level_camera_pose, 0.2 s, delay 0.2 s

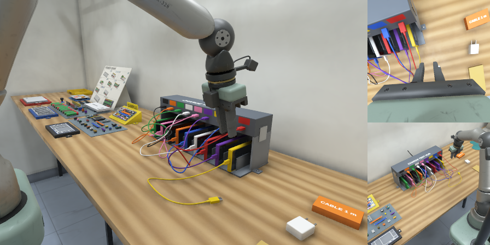R 113 179 560, 19 97 13, 50 2 -87, 23. Base. Camera 344, 0 28 96, 100 -1 0
R528545390519597513550502413023 B500500500

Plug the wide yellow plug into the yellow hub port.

R520545376501600501539500408023
